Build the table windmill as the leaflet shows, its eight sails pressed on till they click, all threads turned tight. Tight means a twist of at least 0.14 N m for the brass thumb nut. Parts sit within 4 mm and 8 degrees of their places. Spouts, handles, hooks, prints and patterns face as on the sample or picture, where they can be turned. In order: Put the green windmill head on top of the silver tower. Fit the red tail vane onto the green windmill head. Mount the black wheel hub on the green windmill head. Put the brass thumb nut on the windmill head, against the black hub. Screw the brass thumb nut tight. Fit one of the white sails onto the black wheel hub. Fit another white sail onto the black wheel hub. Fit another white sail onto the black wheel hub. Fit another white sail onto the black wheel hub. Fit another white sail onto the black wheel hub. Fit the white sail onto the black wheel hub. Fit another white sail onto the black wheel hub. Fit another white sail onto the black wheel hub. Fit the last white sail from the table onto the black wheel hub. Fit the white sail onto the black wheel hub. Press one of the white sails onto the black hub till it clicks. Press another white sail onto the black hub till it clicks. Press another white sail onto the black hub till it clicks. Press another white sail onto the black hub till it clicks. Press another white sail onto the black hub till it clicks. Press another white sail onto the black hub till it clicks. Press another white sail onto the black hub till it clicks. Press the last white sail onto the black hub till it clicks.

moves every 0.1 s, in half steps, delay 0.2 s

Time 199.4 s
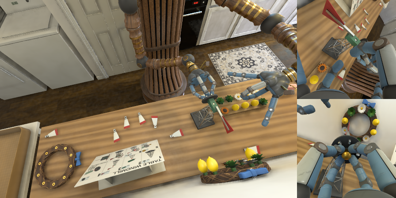C562 R571678347527501404412542476020t500480678i520499679m501520678r480501678e468720459 L604659331426564480438423483030t500524663i646500658m500475663r354500657e671642444

R496498506485500560500t500497500i503501500m499504500r496499500
R496500506478500580500t500496501i504501500m498505501r494499501
R498500505476500590500t500495501i505502500m498506501e489496474
R498498505476500596500t500494502i505502501m498507502r493499502
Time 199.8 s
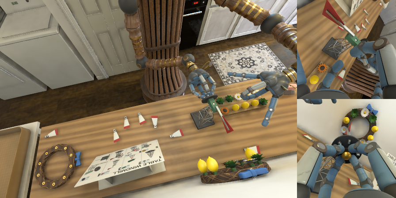C562 R571678347526501404404512474021t500479677i521499678m502520677r480501677e467720457 L604659331426564480438423482030t500524663i646500658m500475663r354500657e671642444

R495498504475500599500i506502502m497507502r492498502e481492458
R495496504471498600500t500496502i505501502m498506502r494499502e476490451
R496498502472498602500t500499500i502500501m500500501r500500501
R496500502473500604500t500501500e469480424
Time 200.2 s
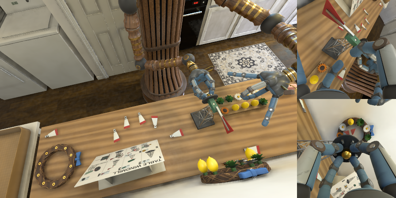C562 R571678347526501403422441478033t500474679i525501678m499526678r473499678e465720453 L604659331426564480438423483030t500524663i646500658m500475663r354500657e671642444

R498500501473500604500t500501500
R498498501474498601500e471468412
R498498501474498601500
R496498502473500604500e477456410
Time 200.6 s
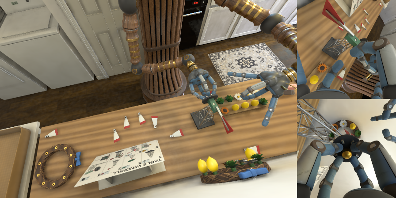C562 R571678347526501403488401496032t500474679i527500679m500526679r474500679e458716439 L604659331426564480438423483030t500524663i646500658m500475663r354500657e671642444

R497498503473500604500
R498496501474498601500e485446409
R498498501474500601500
R498498501472500602500e495438413
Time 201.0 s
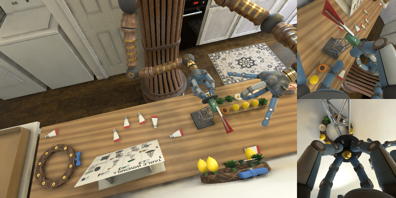C562 R571678347526501404561423516031t500474679i527500679m500526679r474500679e452707420 L604659331426564480438423483030t500524663i646500658m500475663r354500657e671642444

R499498503472500602500
R498496501475500603500e505426416
R498498501475500603500
R498498501474498601500
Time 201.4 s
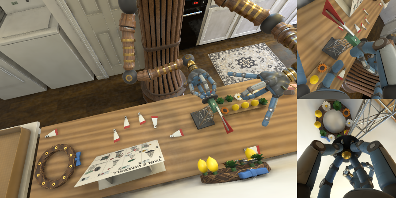C562 R571678347526500404596492526031t500474679i527500679m500526679r474500679e450694401 L604659331426564480438423483030t500524663i646500658m500475663r354500657e671642444

R498498501474500601500e518412428
R498498501473500604500
R499498503473500604500
R499498503474500601500e538404444
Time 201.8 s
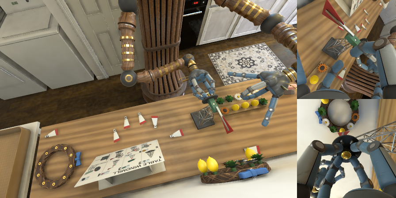C562 R571678347526501404572567520031t500474679i527500679m500526679r474500679e453675384 L604659331426564480438423483030t500524663i646500658m500475663r354500657e671642444

R498498501474500601500
R498496501475500603500
R498498501475500603500
R499498503472500602500
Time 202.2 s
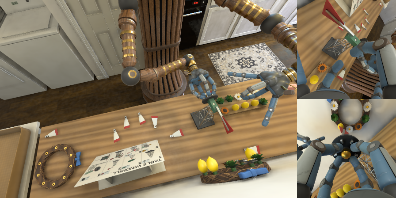C562 R571678347526501404502600501031t500474679i527500679m500526679r474500679e461654372 L604659331426564480438423483030t500524663i646500658m500475663r354500657e672642444

R499498503472500602500
R498496501477500593500
R496496502480500579500
R497498503488500550500
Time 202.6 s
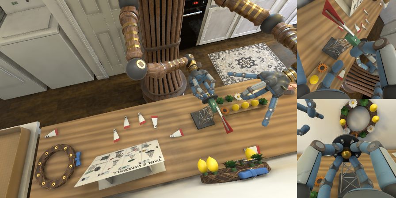C562 R571678347527500404432571481031t500474679i527500679m500526679r474500679e473632366 L604659331426564480438423483030t500524663i646500658m500475663r354500657e672642444

R499498503497502519500
hold
hold
R498498501500500500500t500501500i499500500m500499500r501500500
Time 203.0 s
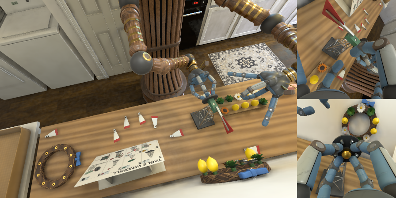C562 R571678347526501403414545477031t500474679i527500679m500526679r474500679e481621365 L604659331426564480438423483030t500524663i646500658m500475663r354500657e672642444

R497498499t500505500i495500500m500495500r505500500
hold
R497498499t500505500i494500500m500495500r505500500
Rt500501500i494500500m500495500r505500500
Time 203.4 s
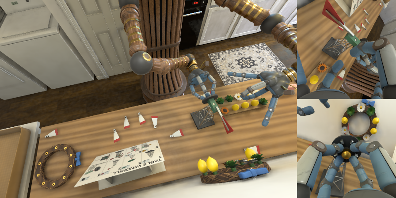C562 R571678347526501403414545477026t500477679i525500679m500524679r476500679e481621365 L604659331426564480438423483030t500524663i646500658m500475663r354500657e671642444

R499500498502500495500t500499500i494500500m500499500r505500500
R499500498509500468500t500504498i495500497m500495497r505500497
R497498499516500439500t500511495i487500492m500487493r512500493
R496500500523500417500t500516492i479500487m500480488r520500487e449576508
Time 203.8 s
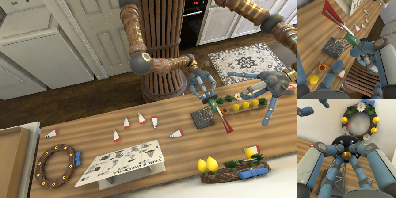C562 R571678347526502403416549478023t500478679i521500681m500521680r480500680e480621365 L604659331426564480438423483030t500524663i646500658m500475663r354500657e672642444

R496500502526500403500t500515491i478500486m500479487r521500487
R497500503525502397500
R497500503527502396500t500514492i479500487m500479488r520499488
R497500503527500396500
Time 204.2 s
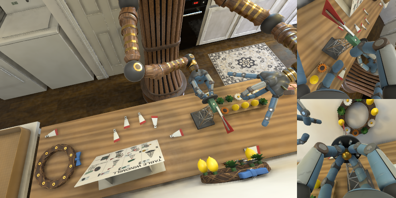C562 R571678346526502404463593492019t500481678i520500679m500520678r481500678e469637366 L604659331426564480438423482030t500524663i646500658m500475663r354500657e671642444

R497500503525500397500e453600545
R496500502525502397500
R497500503527502396500
R497500503526500394500e472594563
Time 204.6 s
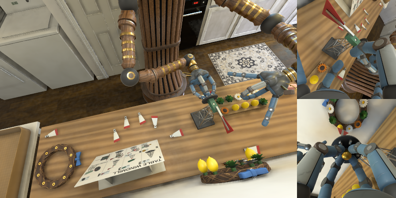C562 R571678346526502403538592512019t500481678i520500678m500519678r481500678e458659374 L604659331426564480438423483030t500524663i646500658m500475663r354500657e672642444

R497500503526500394500
R497500503527500396500
R497500503527502396500e490582577
R497500503527502396500
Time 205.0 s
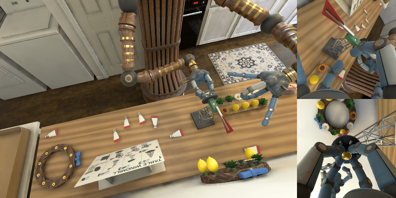C562 R571678346526502404591533525019t500481678i520500678m500519678r481500678e452680388 L604659331426564480438423483030t500524663i646500658m500475663r354500657e672642444

R497500503525500397500e500570580
R497500503525500397500
R497500503527502396500e512560584
R497500503527502396500
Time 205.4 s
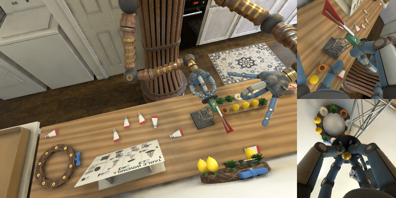C562 R571678346526501403587455523019t500481678i520500678m500519678r481500678e451697405 L604659331426564480438423483030t500524663i646500658m500475663r354500657e671642444

R499500503527500396500
R497500503527500396500e523544583
R497500503527500396500
R499500503527500396500e529532577
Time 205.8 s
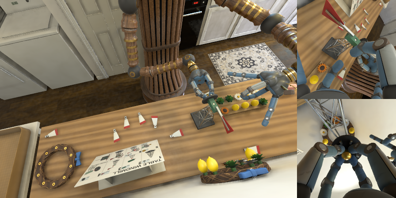C562 R571678346526502403529404506019t500480678i520500678m500519678r481500678e454710425 L604659331426564480438423483030t500524663i646500658m500475663r354500657e671642444

R497500503527502396500
R497500503526502399500e531520565
R497500503526500399500i479501488m499480489r520498488
R497500503526500399500e522510543
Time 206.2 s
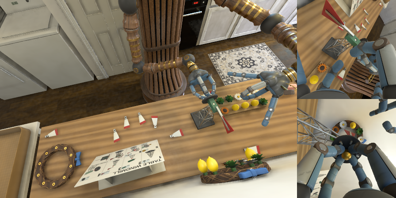C562 R571678346526502403453413486019t500481678i520500678m500519678r481500678e461717442 L604659331426564480438423483030t500524663i646500658m500475663r354500657e671642444

R497500503525502401500
R499500503523502413500
R499500503519500425500
R497498503512500454500
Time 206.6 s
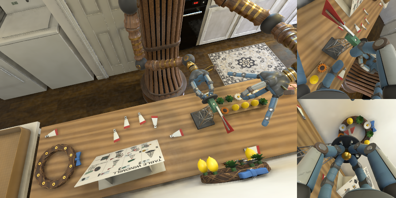C562 R571678346526501403407472475019t500481678i520501678m499519678r481499678e466720453 L604659331426564480438423483030t500524663i646500658m500475663r354500657e671642444

R497498503504500483500
hold
hold
Ri479499488m501480488r521500488
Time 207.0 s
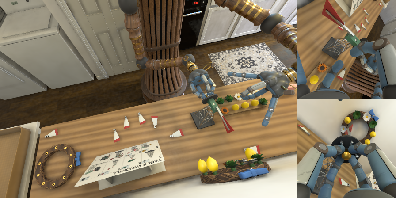C562 R571678346526501404404501474019t500481678i519501678m499519678r481499678e467720456 L604659331426564480438423483030t500524663i646500658m500475663r354500657e671642444

hold
Rt500508496i488499494m501489494r512500494
Rt500501500i499500500m500499500r501500500
Rt500499500i501500500m500501500r499500500
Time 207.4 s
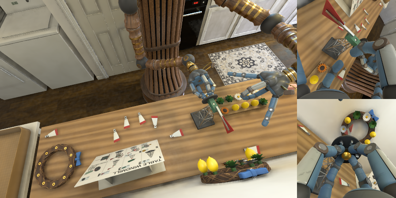C562 R571678346526501404404500474019t500480678i519501678m499519678r481499678e467720456 L604659331426564480438423483030t500524663i646500658m500475663r354500657e671642444

Rt500499500i501500500m500501500r499500500
Rt500498499i502500499m500502499r499500499
Rt500498499i502500499m500502499r498500499
Rt500496499i504500499m500504499r496500499
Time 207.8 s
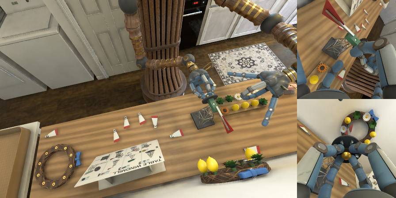C562 R571678346526501404404500474023t500478679i522501679m499522679r478499679e467720457 L604659331426564480438423483030t500524663i646500658m500475663r354500657e671642444

Rt500497500i502500500m500503500r497500500
hold
Rm500500501
hold
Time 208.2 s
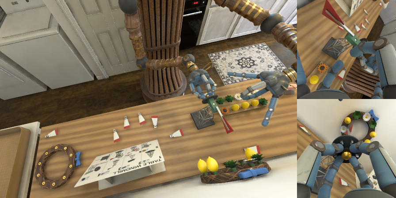C562 R571678346526501404404500474030t500475678i524501678m499525678r475499678e467720457 L604659331426564480438423483030t500524663i646500658m500475663r354500657e671642444

hold
R496500502492500529500e492496480
R496500502484500561500
R496498502478500580500
R498498501477498591500e484492461
R498498501474498597500e478490451
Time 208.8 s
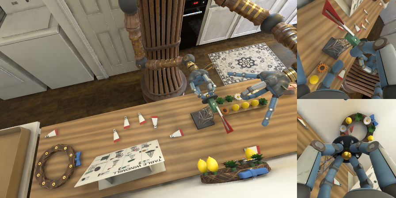C562 R571678346526501403406477474030t500475678i524501678m499524678r475499678e466720455 L604659331426564480438423483030t500524663i646500658m500475663r354500657e671642444

R496498502473498597500i501500500m500501500e475486443
R496500502474498597500
R496498502474500597500e472476425
R499498503474500597500
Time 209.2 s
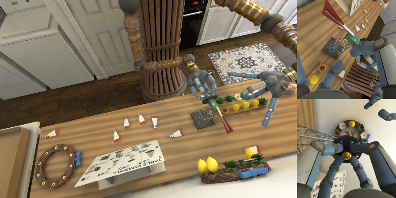C562 R571678346526501404446417485030t500475678i524501678m499525679r475499678e462718447 L604659331426564480438423483030t500524663i646500658m500475663r354500657e671642444

R498498501475500599500r499500500e474466414
R498498501475498599500
R498496501474498597500e478456414
R499498503474500597500
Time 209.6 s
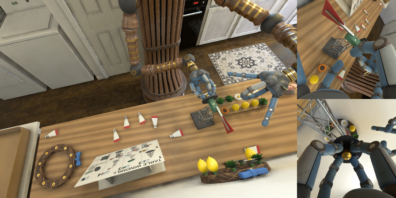C562 R571678346526501403517402504031t500475678i525501678m499525679r475499678e456713431 L604659331426564480438423483030t500524663i646500658m500475663r354500657e671642444

R496498502474500597500e490448416
R498498501474500597500m501501500
R498498501475500599500t500499501i501499501e495438418
R498498501475500599500r500501501
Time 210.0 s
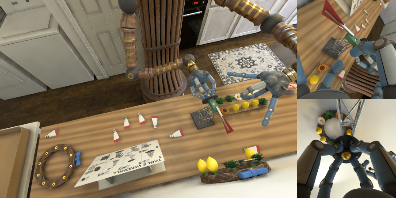C562 R571678347526501404578442521031t500475678i525501678m499525678r474499678e451703413 L604659331426564480438423483030t500524663i646500658m500475663r354500657e671642444

R498498501474498597500e503428423
R498498501474500597500
R498498501476500596500
R499498503478500584500r499500500e516426439
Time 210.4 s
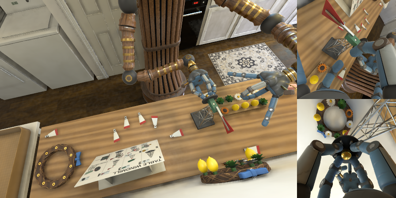C562 R571678346527501404595515526032t500474679i526500679m500526678r474500679e450688395 L604659331426564480438423483030t500524663i646500658m500475663r354500657e671642444

R498498501482500568500
R498498501491500541500
hold
hold
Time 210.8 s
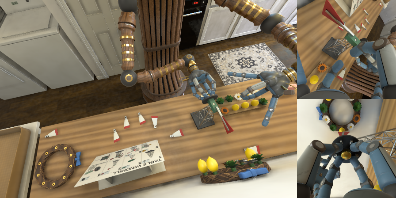C562 R571678346526500404566573518032t500474679i526500679m500526678r474500679e453673382 L604659331426564480438423483030t500524663i646500658m500475663r354500657e671642444

hold
Rt500504500i496500500m500498501r503500500
Rt500505500i494500500m500496501r505500500
Rt500505500m500495500
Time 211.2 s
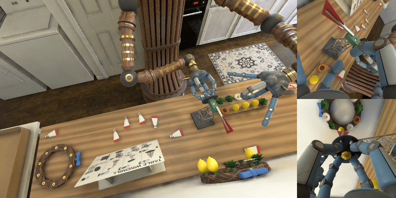C562 R571678346526501404562577518032t500474679i526500679m500526678r474500679e454671381 L604659331426564480438423483030t500524663i646500658m500475663r354500657e671642444

Rt500505500i494500500m500494500r506500500
Rt500500499i494500500m500494500r503500500
Rt500502499i498500499m500499499r502500499
Rt500508496i490500494m500491494r510500494
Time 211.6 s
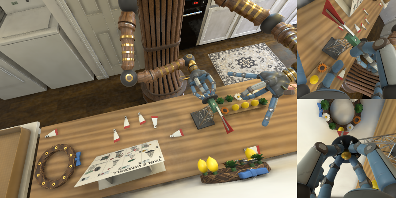C562 R571678346526501404562577518023t500479680i521500680m500521680r478500680e454671381 L604659331426564480438423483030t500524663i646500658m500475663r354500657e671642444

Rt500514493i483500489m500484490r518500489
Rt500512494r517500491
Ri484500491m500485492
hold
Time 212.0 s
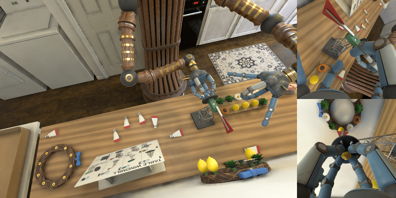C562 R571678346526501403562577518020t500480679i519500679m500520678r479500679e454671381 L604659331426564480438423483030t500524663i646500658m500475663r354500657e671642444

hold
R499498503502500495500
R499498503507500474500
R496498502512500454500
R496498502515500446500
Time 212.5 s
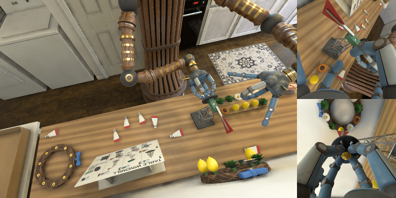C562 R571678346526502403563576518020t500480679i519500679m500520678r479500679e454672382 L604659331426564480438423483030t500524663i646500658m500475663r354500657e671642444

R496498502514500449500m499485492
R497500503507500469500t500512494i482501490m498483491r518498490
Rt500510495i484503492m497485492r516497492
Rt500512494i482504490m496483491r518496490
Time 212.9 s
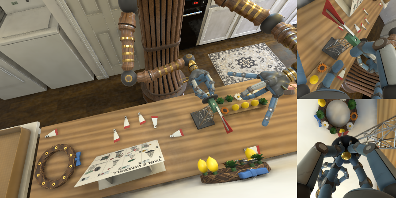C562 R571678346526502404585546524020t500480678i519498679m502520678r479501679e451681389 L604659331426564480438423483030t500524663i646500658m500475663r354500657e671642444

Rt500513493i480504488m496481489r521496488
Rt500515492i478504487m496479488r523496487
Rt500507496i489502494m498489494r512498494
Rt500499500i500499500m501500500r500501500
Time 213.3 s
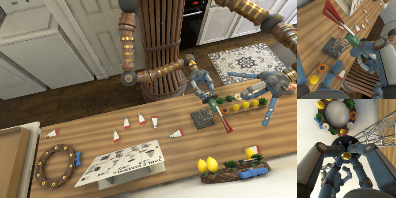C562 R571678346526501404587543524019t500481679i519498679m501520678r479501679e451682390 L604659331426564480438423483030t500524663i646500658m500475663r354500657e671642444

Ri501500500m500501500r499500500
Rt500499500i502500500m500502500r498500500
Rt500498500i502501500m499502500r498499500
Rt500497500i502501500m499503500r497500500
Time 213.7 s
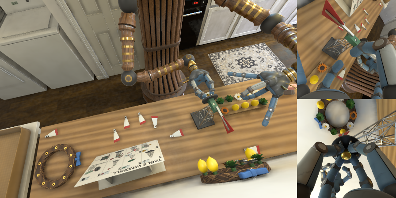C562 R571678346527501404587543525023t500479679i521498679m502521679r478502679e451682390 L604659331426564480438423483030t500524663i646500658m500475663r354500657e671642444

Rt500495500i503500500m500504500r496500500
R498498501t500495500
Rr497500500e504494494
Rt500497500
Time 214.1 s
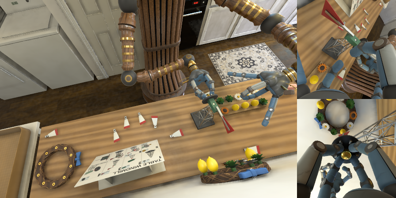C562 R571678347526501404587542525029t500476678i523498679m501525678r475501679e451682390 L604659331426564480438423483030t500524663i646500658m500475663r354500657e671642444

Rr498501500
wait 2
R496498502t500503501i499502500m498498501r503499501
R495498504i494502500m498496501
Rt500504501m499495500r505499500
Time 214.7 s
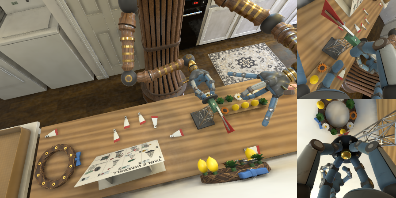C562 R571678346526501404587542524033t500473678i524498679m502526679r473501678e451682389 L604659331426564480438423483030t500524663i646500658m500475663r354500657e671642444

R495498504t500505500i494501499m500493499r506499499
R496498506t500506499i498500499m500494499r506500499
R496496506500500496500t500506500m500499500r505500500
R498496505506500478500t500503498i494500497m500495497r504500498
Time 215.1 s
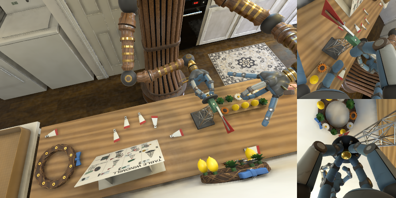C562 R570678347526501404587542524025t500477679i520500680m500522679r477500679e451682389 L604659331426564480438423483030t500524663i646500658m500475663r354500657e671642444

R497498503512502456500t500508495i484500492m500486492r512500493
R497500503516502439500t500513492i477500487m499477487r520499488
R495498504518500432500t500514492i476501486m499476486r521499487e495548552
R495498504517500435500i477503486m498477487r521498488
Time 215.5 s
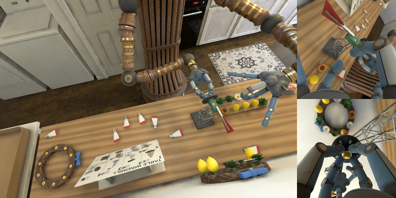C562 R570678347526502403593526526021t500480679i520499679m501521679r479501679e451686393 L604659331426564480438423483030t500524663i646500658m500475663r354500657e671642444

R496500506512500445500i477505486m496478487r520496488
R495498504506502467500m494478487
Ri478508487m493478487r520492488
Ri478510487m492479487r521490488
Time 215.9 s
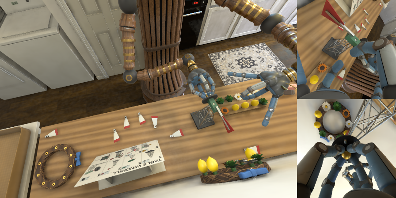C562 R570678347526502404594479526018t500481678i518496679m504519678r480504678e450696404 L604659331426564480438423483030t500524663i646500658m500475663r354500657e672642444

R495498504
Ri478511487m491479487r521489487
hold
Ri479512487m491479488r521488487
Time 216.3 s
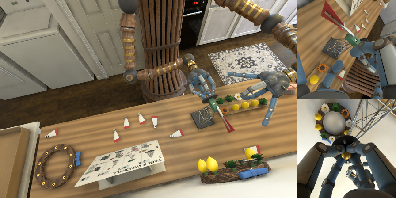C562 R571678347526501403593475525018t500481678i518496678m504519678r480504678e450697405 L604659331426564480438423482030t500524663i646500658m500475663r354500657e671642444

hold
Ri479513488m491479488r522488487
hold
Rt500512494i482509490m493482490r520491489
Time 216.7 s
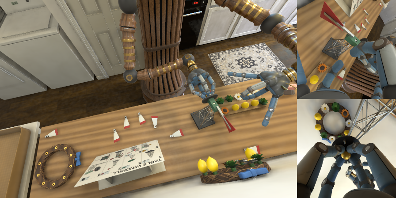C562 R571678347526501403593475525018t500481678i517497678m502519678r479503679e450697405 L604659331426564480438423483030t500524663i646500658m500475663r354500657e671642444

Rt500505497i493504496m498492496r509496496
Rt500499500i501499500m501500500r500501500
Ri501500500m501501500r499500500
Rt500499500i502500500m500502500
